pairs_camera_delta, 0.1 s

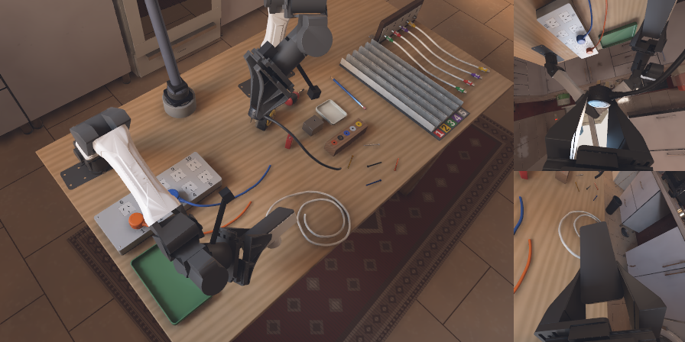R 5 141 889, 76 8 64, 64 8 -77, 55. L 3 -131 856, -71 68 18, 34 56 -76, 36. Camera 1761, 6 -54 -84

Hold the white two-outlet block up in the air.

R: position x=-8 y=-17 z=-1 rotation rx=-9.5 ry=+2.6 rz=-8.1 grip=-10 | L: rotation rx=+0.1 ry=+0.0 rz=-0.1 grip=-10
